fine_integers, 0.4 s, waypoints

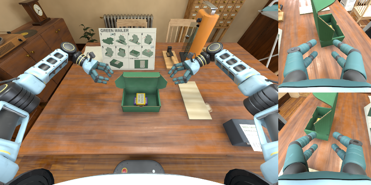R 550 -193 161, -21 80 -57, 97 25 0, 40, tips 18 -28 131, 19 28 131, -19 27 131, -19 -28 131. L 554 177 160, -22 -79 -57, -96 27 -1, 40, tips 18 28 131, 19 -28 131, -19 -28 131, -19 28 131. Base. Head 0 52. Camera 130 0 558, 62 0 -79, 0 -100 0
54987,-19315,16147,-13894,-18037,-7316,3974,1849,-2786,13136,1857,2808,13089,-1857,2737,13142,-1857,-2785,13143,55378,17659,16034,13671,-18119,7262,3954,1845,2797,13103,1857,-2777,13129,-1857,-2775,13127,-1857,2761,13122,0,0,0,9,9017

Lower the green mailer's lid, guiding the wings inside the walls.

55415,-19256,16368,-13756,-18361,-7047,4038,1848,-2806,13140,1857,2828,13044,-1857,2772,13147,-1857,-2726,13096,55739,17583,16203,13506,-18477,6944,3952,1843,2804,13169,1857,-2769,13123,-1857,-2810,13132,-1857,2740,13055,2,-2,0,16,9016
